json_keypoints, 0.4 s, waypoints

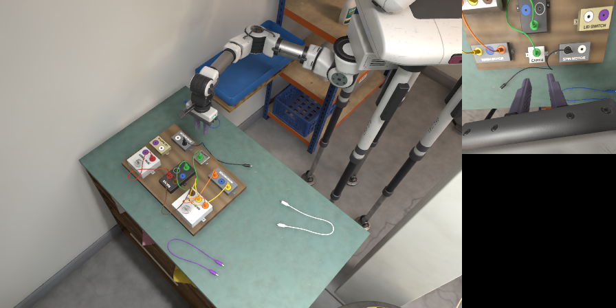R 781 144 201, 4 7 -100, 78 -63 -2, 28. Base. Camera 741 1018 1385, -5 -54 -84, -100 5 2
{"arm": {"points": [776.6, 135.3, 321.0, 762.7, 158.9, 201.8, 799.8, 129.0, 201.1]}, "base": [0.0, 0.0, 0.000]}

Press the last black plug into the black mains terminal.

{"arm": {"points": [699.3, 174.4, 320.8, 675.6, 195.7, 202.6, 690.8, 150.5, 201.1]}, "base": [0.0, -0.1, 0.000]}
